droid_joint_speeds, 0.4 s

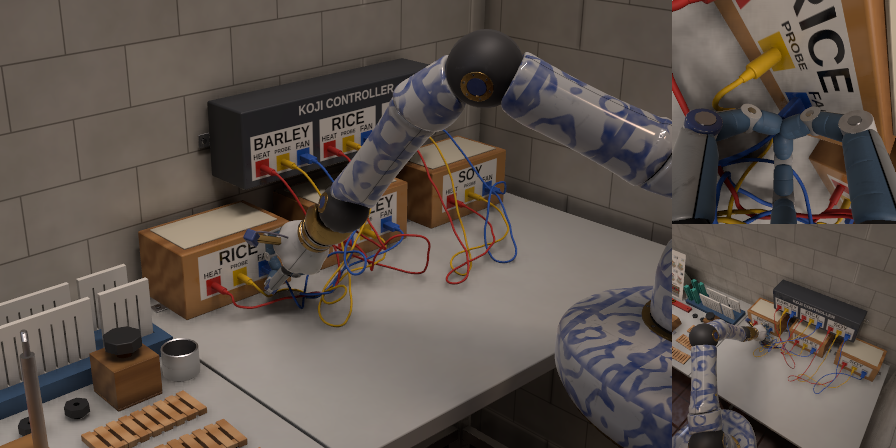R joints -40 57 -19 91 64 -12 25, 701 219 846, 73 -3 -68, 36 -83 43, 1, tips 0 -10 132, 4 2 129, -9 4 132. Torso joints 537. Base. Camera -496 1108 1548, 70 -60 -38, -65 -76 -1

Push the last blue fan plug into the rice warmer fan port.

[0.03, -0.06, 0.09, 0.10, -0.12, -0.11, 0.08, 1.00, 0.000, 0.000, 0.000, 0.000, 0.000, 0.000, 0.000, 0.000, 0.000, 0.000, 0.000, 0.000, 0.000]
